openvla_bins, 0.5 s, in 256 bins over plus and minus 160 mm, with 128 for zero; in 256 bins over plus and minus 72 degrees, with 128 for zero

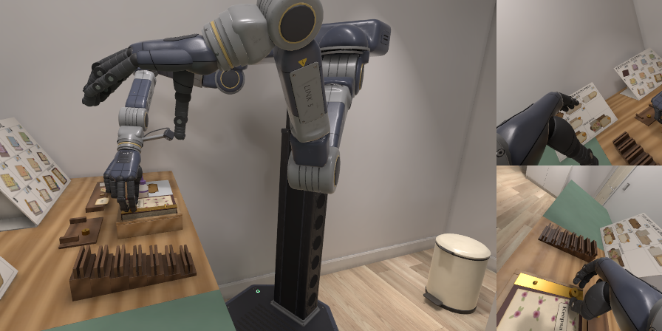R -302 100 727, -2 97 25, 7 25 -97, 25, tips 15 27 124, 24 66 126, 6 67 126, -10 40 66, -21 39 60. L -152 -73 397, -48 79 38, 87 40 27, 96, tips 15 12 123, 21 -106 124, 4 -106 125, -13 -107 122, -28 -104 102. Base. Camera 371, 2 -97 -25

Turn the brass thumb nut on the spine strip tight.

127 129 129 129 75 115 67 128 128 128 128 128 128 128 128 128 128 128 128 128 128 128 128 128 128 128 128 128 255 128 128 128 128 128 128 128 128 128 128 128 128 128 128 128 128 128 128
